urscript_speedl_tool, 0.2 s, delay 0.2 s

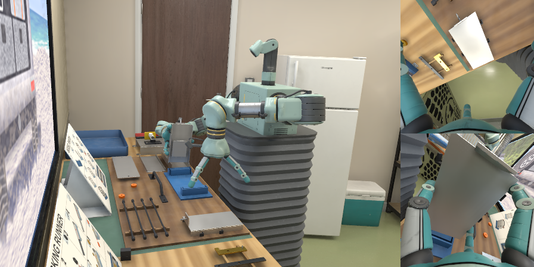R -89 425 1600, 38 1 -92, -92 -8 -38, 136, tips 0 -71 151, 66 45 145, -63 45 145. L 63 421 1088, 0 100 0, -32 0 95, 142, tips 0 109 127, 95 -55 129, -96 -55 129. Base. Camera 611, 1 23 97, 100 -4 0

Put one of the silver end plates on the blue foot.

speedl(in_tool([-0.002, 0.001, -0.002, 0.02, -0.02, 0.02]), a=5) # right
rq_move(38) # right
set_thumb([0.000, 0.000, 0.000]) # right
set_index([0.000, 0.000, 0.000]) # right
set_middle([0.000, 0.000, 0.000]) # right
speedl(in_tool([0.000, 0.000, 0.000, 0.00, 0.00, 0.00]), a=5) # left
rq_move(0) # left
set_thumb([0.000, 0.000, 0.000]) # left
set_index([0.000, 0.000, 0.000]) # left
set_middle([0.000, 0.000, 0.000]) # left
set_base([0.000, 0.000, 0.00])
